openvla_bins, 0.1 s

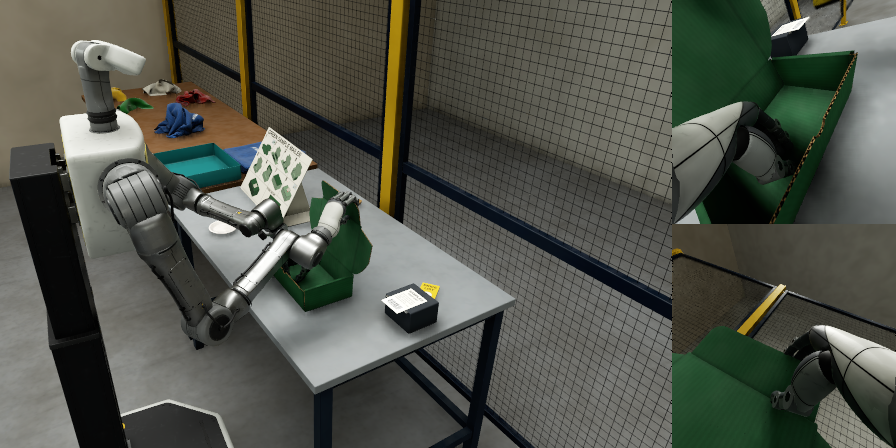R 36 -45 1743, 54 -10 84, 19 -95 -23, 42, tips 14 25 133, 25 89 136, 6 77 135, -11 75 132. L -141 173 1865, -11 93 36, -99 -13 2, 15, tips 16 -34 135, 26 -67 136, 7 -64 134, -11 -43 72. Base. Camera 1063, 2 -88 -48

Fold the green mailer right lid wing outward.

127 131 129 131 128 127 67 128 124 129 128 135 129 128 128 128 128 128 128 128 128 128 128 128 128 68 128 128 128 128 128 128 128 128 128 128 128 128 128 128 128
